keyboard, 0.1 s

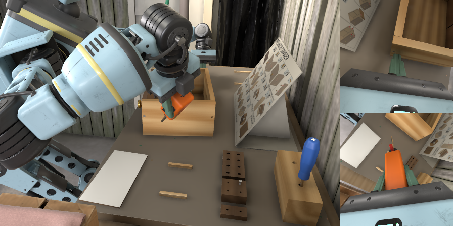R 17 290 593, 12 90 41, 73 -36 58, 42. L 144 447 1194, -3 79 -61, -100 0 5, 0. Base. Camera 551, 0 46 89, 100 0 0

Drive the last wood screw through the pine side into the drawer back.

R> d13 s5 k3 q3 l2 x10 L> d1 s3
